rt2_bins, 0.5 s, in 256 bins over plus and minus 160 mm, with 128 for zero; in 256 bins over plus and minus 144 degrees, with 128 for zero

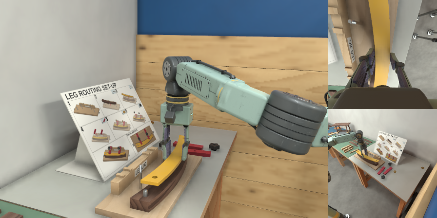R 683 -38 102, 0 0 -100, -98 22 0, 38. Base. Camera 655 761 424, 8 -97 -23, -100 -9 2

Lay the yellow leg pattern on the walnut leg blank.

0 136 138 119 128 128 126 195 128 128 128
